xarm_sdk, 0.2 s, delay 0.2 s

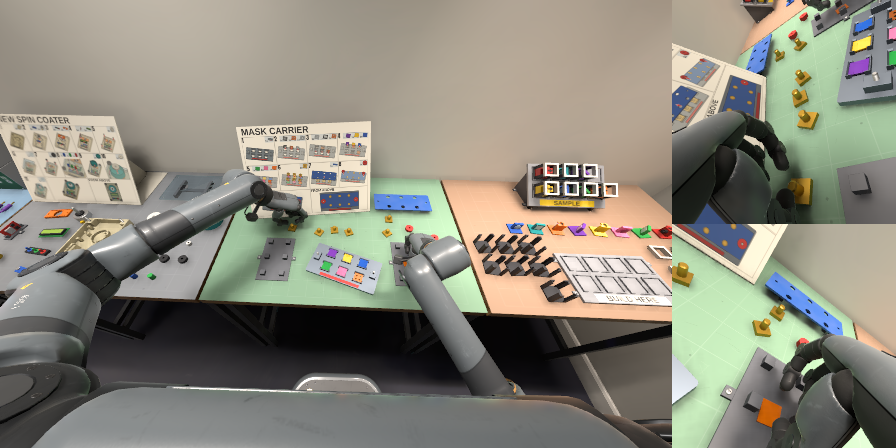R 468 -212 26, 0 1 -100, 99 -13 0, 15, tips 17 24 108, 26 68 109, 6 44 74, -13 40 67. L 597 163 30, 1 1 -100, -39 92 0, 8, tips 17 -29 108, 26 -64 109, 6 -44 75, -13 -40 67. Base. Camera 126 2 618, 62 2 -78, 3 -100 0
right.set_servo_cartesian([468.1, -212.0, 25.6, -179.9, -0.3, 82.3])
right.set_gripper_position(136)
right.move_thumb(17.0, 24.2, 107.6)
right.move_index(25.9, 68.3, 109.2)
right.move_middle(5.6, 43.9, 74.5)
right.move_ring(-13.1, 40.3, 66.7)
left.set_servo_cartesian([596.5, 163.4, 29.5, 180.0, 0.8, -156.8])
left.set_gripper_position(74)
left.move_thumb(17.4, -29.0, 107.9)
left.move_index(25.5, -63.9, 109.0)
left.move_middle(5.6, -43.8, 74.8)
left.move_ring(-13.1, -40.3, 67.1)
base.move(0.0, 0.0, 0.0)

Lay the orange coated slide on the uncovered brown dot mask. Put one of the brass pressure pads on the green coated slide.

right.set_servo_cartesian([468.1, -213.5, 17.4, -179.9, -0.3, 80.6])
right.set_gripper_position(134)
right.move_thumb(17.1, 24.1, 107.6)
right.move_index(25.4, 68.4, 109.2)
right.move_middle(5.6, 43.9, 74.6)
right.move_ring(-13.1, 40.3, 66.8)
left.set_servo_cartesian([596.6, 163.5, 29.5, 180.0, 0.8, -156.8])
left.move_thumb(17.3, -29.6, 107.1)
left.move_index(25.4, -64.1, 109.0)
left.move_middle(5.6, -43.8, 75.0)
left.move_ring(-13.2, -40.4, 66.6)
